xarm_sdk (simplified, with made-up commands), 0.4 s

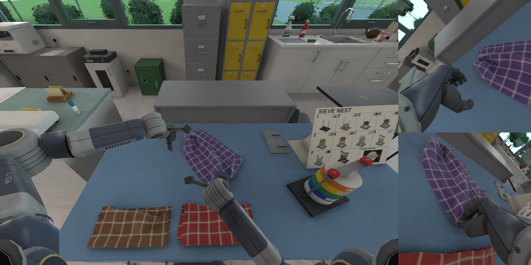R 399 -77 826, 0 0 -100, 93 -36 0, 0, tips 15 45 121, 19 59 126, 5 59 125, -13 52 122, -28 54 109. L 568 128 932, 0 0 -100, -100 0 0, 49, tips 14 -15 124, 21 -79 125, 4 -79 126, -12 -80 122, -27 -82 109. Base. Head 0 44. Camera 115 1 1442, 72 0 -70, 0 -100 0
right.set_servo_cartesian([398.7, -77.2, 826.1, 179.9, 0.0, 68.9])
right.set_gripper_position(0)
right.move_thumb(15.2, 44.8, 121.2)
right.move_index(19.4, 59.0, 125.7)
right.move_middle(4.7, 58.9, 125.4)
right.move_ring(-12.9, 52.4, 121.7)
right.move_little(-27.7, 54.3, 109.4)
left.set_servo_cartesian([568.3, 128.3, 931.7, 179.8, 0.0, -90.3])
left.set_gripper_position(436)
left.move_thumb(14.5, -14.7, 124.4)
left.move_index(20.8, -79.0, 125.2)
left.move_middle(3.9, -79.0, 125.7)
left.move_ring(-12.5, -79.6, 121.8)
left.move_little(-27.2, -82.1, 109.1)
base.move(0.0, 0.0, 0.0)
head.move(0.0, 44.1)

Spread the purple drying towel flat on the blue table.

right.set_servo_cartesian([397.0, -76.1, 825.0, 180.0, 0.1, 68.1])
right.move_thumb(20.6, 74.5, 104.7)
right.move_index(19.3, 36.1, 116.4)
right.move_middle(4.3, 46.6, 119.7)
right.move_ring(-12.9, 51.8, 121.7)
right.move_little(-27.7, 53.8, 109.4)
left.set_servo_cartesian([568.4, 128.0, 931.7, 179.8, 0.0, -90.3])
left.set_gripper_position(437)
left.move_thumb(14.6, -14.8, 124.4)
left.move_index(20.8, -78.9, 125.2)
left.move_middle(4.0, -79.0, 125.7)
left.move_ring(-12.4, -79.5, 121.8)
left.move_little(-27.1, -82.1, 109.1)
